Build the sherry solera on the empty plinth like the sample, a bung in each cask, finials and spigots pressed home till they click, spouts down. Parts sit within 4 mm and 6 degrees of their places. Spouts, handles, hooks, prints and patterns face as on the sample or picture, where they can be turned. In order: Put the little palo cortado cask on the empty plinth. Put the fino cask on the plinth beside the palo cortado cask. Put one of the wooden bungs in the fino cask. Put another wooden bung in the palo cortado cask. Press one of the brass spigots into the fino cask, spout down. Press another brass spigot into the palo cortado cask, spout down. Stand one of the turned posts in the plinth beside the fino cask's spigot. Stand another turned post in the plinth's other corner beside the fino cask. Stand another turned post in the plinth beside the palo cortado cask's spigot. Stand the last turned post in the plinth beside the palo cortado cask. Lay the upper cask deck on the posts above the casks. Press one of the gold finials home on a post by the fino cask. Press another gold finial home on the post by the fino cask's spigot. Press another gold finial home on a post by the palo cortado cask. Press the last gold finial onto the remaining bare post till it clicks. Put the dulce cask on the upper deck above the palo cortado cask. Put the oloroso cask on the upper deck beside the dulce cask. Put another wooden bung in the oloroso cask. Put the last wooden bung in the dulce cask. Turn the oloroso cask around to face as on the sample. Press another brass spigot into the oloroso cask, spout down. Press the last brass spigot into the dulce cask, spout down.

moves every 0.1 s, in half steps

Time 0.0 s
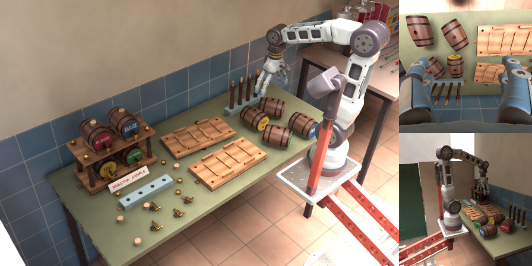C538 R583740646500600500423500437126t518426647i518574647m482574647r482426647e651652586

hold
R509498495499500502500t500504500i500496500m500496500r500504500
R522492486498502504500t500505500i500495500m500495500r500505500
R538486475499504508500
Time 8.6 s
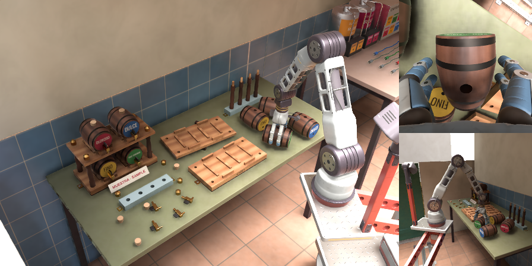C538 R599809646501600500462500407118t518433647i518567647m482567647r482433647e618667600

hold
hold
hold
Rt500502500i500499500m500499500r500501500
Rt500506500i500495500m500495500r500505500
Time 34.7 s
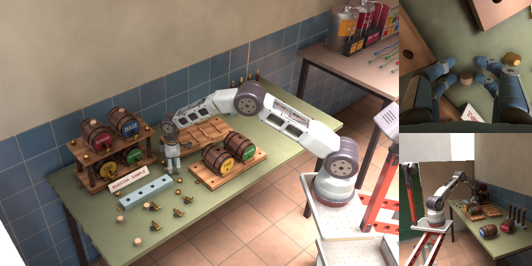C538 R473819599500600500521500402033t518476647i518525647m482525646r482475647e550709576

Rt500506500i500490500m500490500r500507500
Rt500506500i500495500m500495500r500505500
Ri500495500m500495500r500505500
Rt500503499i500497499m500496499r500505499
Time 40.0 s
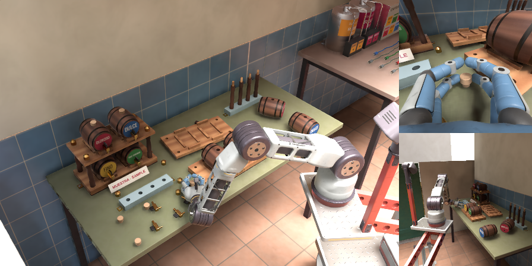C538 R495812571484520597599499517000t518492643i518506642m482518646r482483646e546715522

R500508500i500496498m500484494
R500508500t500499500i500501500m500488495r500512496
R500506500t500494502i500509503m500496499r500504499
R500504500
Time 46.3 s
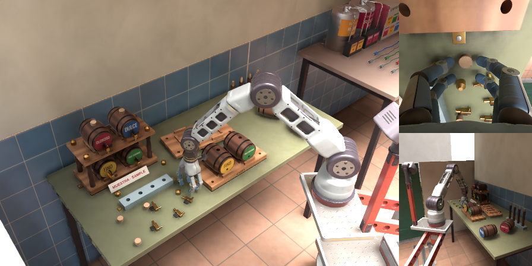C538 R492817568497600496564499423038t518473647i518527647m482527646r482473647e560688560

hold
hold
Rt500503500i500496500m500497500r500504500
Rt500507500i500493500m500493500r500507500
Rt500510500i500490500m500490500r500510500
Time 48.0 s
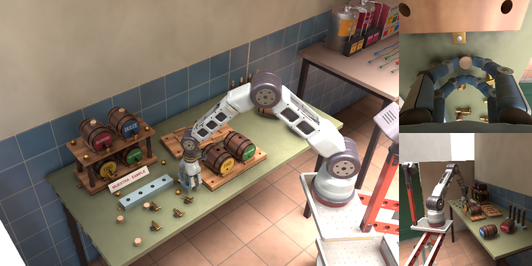C538 R492817568497600496564499423017t518484646i518517646m482505642r482495642e561688560

R509466509500504500500
R518446519500510500500
R525434527501518498500t500525488i500464480m500478487r500522487
R533418535500524500500
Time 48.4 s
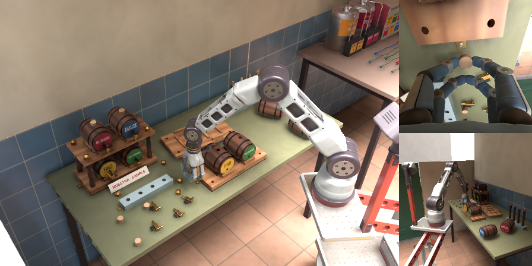C538 R497805572497600497557500418017t518484646i518517646m482505642r482495642e567682561

R539412540500530500500
R547410548500534500500t500524489i500464481m500479488
R551418552501534498500
R557430559501532498500i500465481r500521488
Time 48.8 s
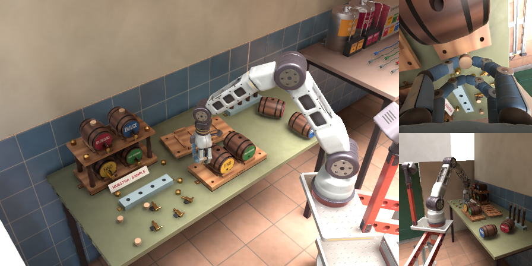C538 R506788581496600498537500407017t518484646i518517646m482505642r482495642e580671563

R560446562501530498500m500480488
R557464559500526500500t500523489i500466482m500480489r500520489
R551478552500520500500m500481489
R540488542500514500500
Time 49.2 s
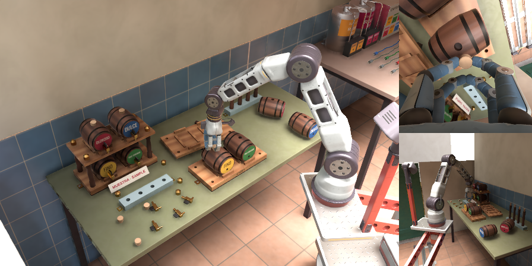C538 R517781593495600499520500402017t518484646i518517646m482505642r482495642e591665566

R531496534501510498500t500522490i500467483m500482490r500519489
R520508520
R510518507i500468484r500518490
R502516501
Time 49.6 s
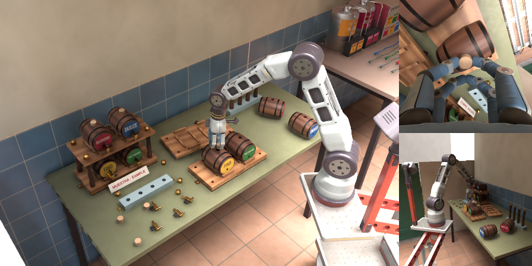C538 R521783596496600499517500401017t518484646i518517646m482505642r482495642e593664568

Rt500521490
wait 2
R497502501
R496504500
R496504500
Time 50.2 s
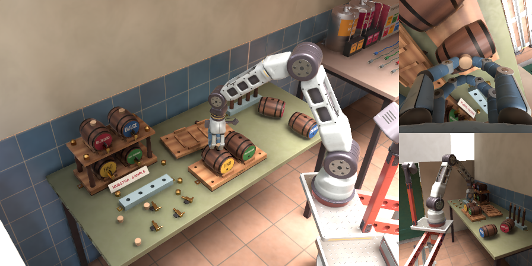C538 R520784596496600499517500402018t518484646i518517646m482505642r482495642e592665568

hold
hold
hold
R500502500
hold
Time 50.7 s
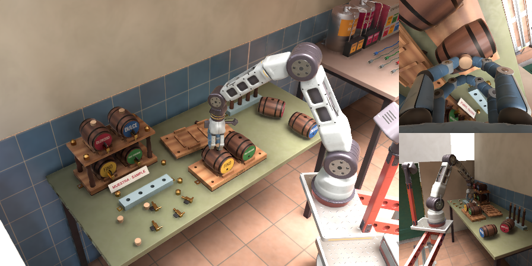C538 R520784596496600499517500402018t518484646i518517646m482505642r482495642e592665568

R500504500
R500504500
R500506500
R500508500
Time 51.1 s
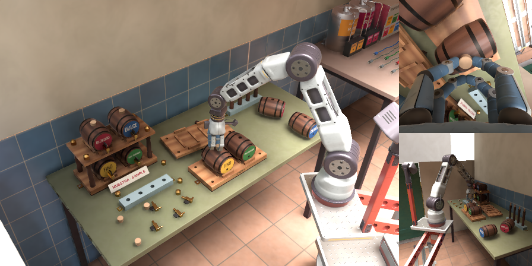C538 R520785596496600499517500402018t518484646i518517646m482505642r482495642e592665568

hold
hold
hold
R500508500
R500514500
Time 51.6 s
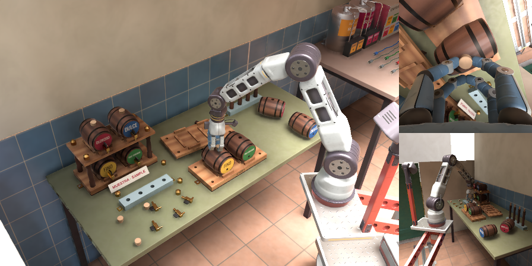C538 R520786596496600499517500402018t518484646i518517646m482505642r482495642e591666568

R500518500
R500516500
R500516500
R500518500
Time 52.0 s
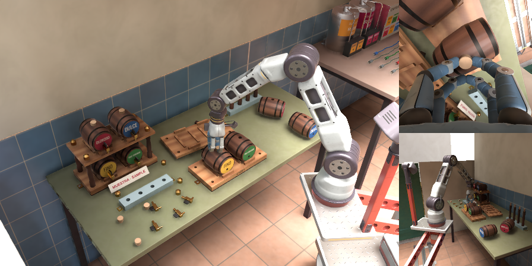C538 R520788596496600499517500402017t518484646i518517646m482505642r482495642e590666569

R500522500
R500526500t500523489i500467483m500481489r500519488
R501528498i500466482m500480488r500521487
R501526498t500525488i500464481m500478487r500522486
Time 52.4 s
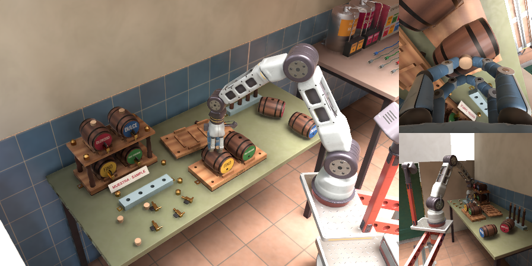C538 R520788596497600500517500401017t518484645i518517645m482505642r482495642e589667569

R501520498t500526487i500462480m500476485r500524485
R501516498t500527486i500461478m500475484r500525483
R501510498
R501504498
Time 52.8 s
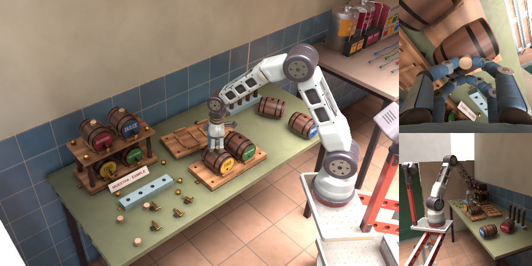C538 R520788596497600500517500402017t518484645i518517645m482505642r482496642e589667569

hold
hold
R500502500t500521491i500469486m500481489r500519489
Rt500507498i500489497m500493497r500507497
Rt500499500i500499500m500500501r500500501
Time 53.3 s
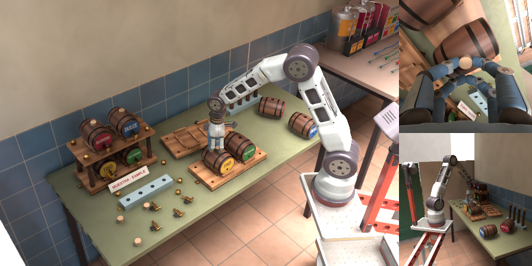C538 R520788596496600499517500402018t518483646i518517645m482506642r482495642e590666569

R500502500i500501500m500501500r500499500
Rt500500499
Rt500500499i500501500m500500499r500500499
Rt500498499i500503500m500502499r500498499
Rt500493500i500508500m500510501r500490501
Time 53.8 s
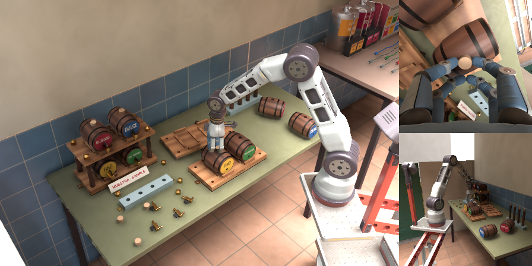C538 R520788596496600499517500402023t518480645i518519645m482509642r482492642e590666569

Rt500491501i500511501m500514503r500485503
Rt500494502i500512502m500514504r500486504
Rt500498501i500510502r500490503
Rt500501500i500509502m500505501r500494501
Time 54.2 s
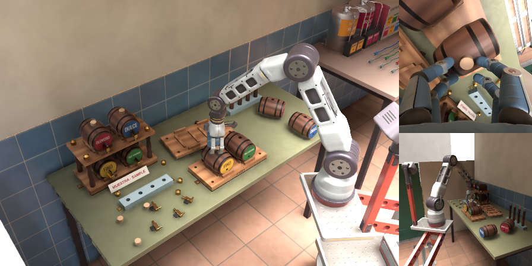C538 R520788596496600499517500402039t518473647i518528646m482523646r482477646e590666569

Rt500502500
Ri500506502m500502500r500498500
Ri500504502
Ri500499501
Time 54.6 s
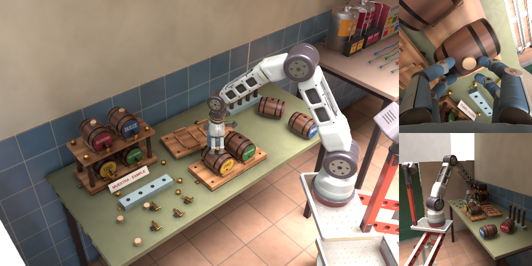C538 R520788596496600499517500402040t518474647i518531647m482525646r482475646e590666569

Rt500502500i500498500m500498500r500502500
Rt500506498i500493498m500493498r500507498
Rt500507498i500492498m500490498r500510498
Rt500504499i500496499m500496499r500504499
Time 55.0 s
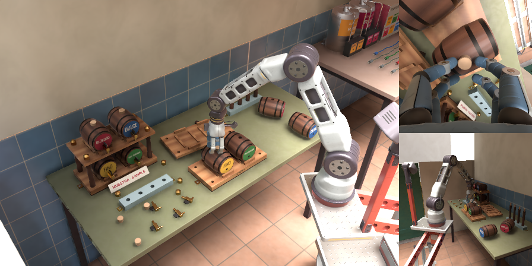C538 R520788596496600499517500402028t518480645i518523645m482518645r482482645e590666569

Rt500499501i500499501m500501501r500499501
R500494500t500500501i500501501m500501501r500499501
R500480500t500497501i500502501m500504501r500496501
R495470496i500501501m500504501r500496501
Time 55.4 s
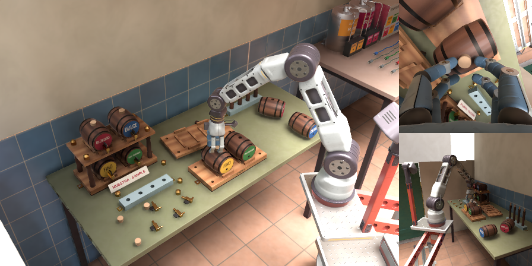C538 R520785596496600499517500402030t518478646i518524646m482521646r482479646e591666569

R483474488501498503500t500495500i500502501m500506501r500494501
R467488476500496500500
R453502463500494500500
R439514450500490500500i500501500
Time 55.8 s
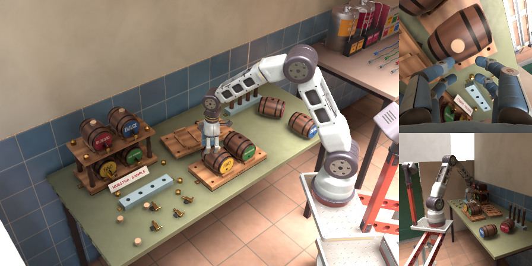C538 R513784591496600499520500402035t518474646i518525647m482525647r482475647e589666567

R428524441500486500500
R418532434500484500500
R415536431500482500500
R415534431499482502500
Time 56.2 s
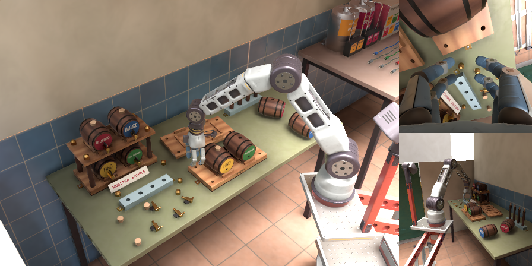C538 R496790578496600499532500405036t518474646i518526647m482525647r482474647e577674563

R416536433499480502500
R416536433500480500500
R415536431500480500500
R415536431499480502500
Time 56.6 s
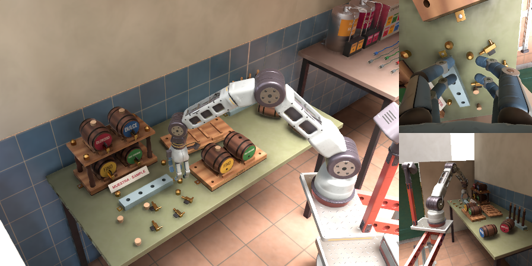C538 R479797564497600499544500410036t518474646i518526647m482526647r482474647e563685557

R417536431499480502500
R416536433499480502500
R414534432499482502500
R418534434499484502500
